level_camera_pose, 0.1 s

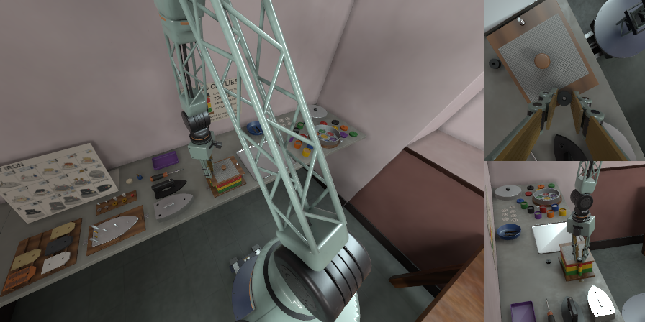R -175 698 534, 0 100 0, -16 0 -99, 28. Base. Head -28 49. Camera 838, 0 75 66, 100 0 0
R456674383500600500484500401028 B500500500 E500500

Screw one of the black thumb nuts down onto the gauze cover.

R456674383499600500484500401018 E501499
